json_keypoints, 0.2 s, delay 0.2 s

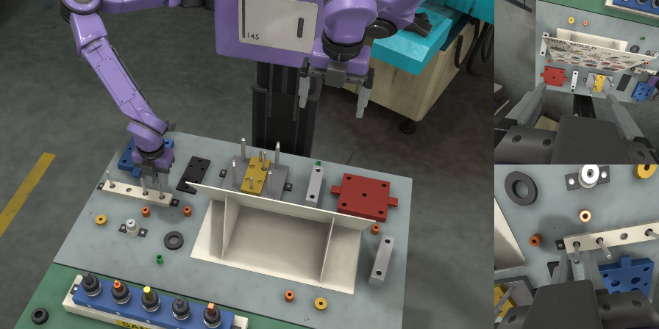R 454 -235 908, 0 0 -100, 1 -100 0, 23. L 499 184 1334, 0 0 -100, 0 -100 0, 94. Base. Camera 1202 211 1975, -62 -17 -77, -26 97 0
{"right": {"points": [454.9, -234.7, 1028.1, 454.3, -212.9, 908.1, 454.6, -256.4, 908.1]}, "left": {"points": [498.8, 184.2, 1453.8, 498.8, 127.3, 1333.8, 498.8, 241.3, 1333.8]}, "base": [0.0, 0.0, 0.000]}

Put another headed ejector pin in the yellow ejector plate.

{"right": {"points": [454.7, -234.9, 1016.0, 454.4, -213.0, 896.0, 454.7, -256.5, 895.9]}, "left": {"points": [499.0, 184.3, 1453.7, 498.8, 127.3, 1333.7, 498.8, 241.3, 1333.7]}, "base": [-0.2, 0.0, 0.000]}
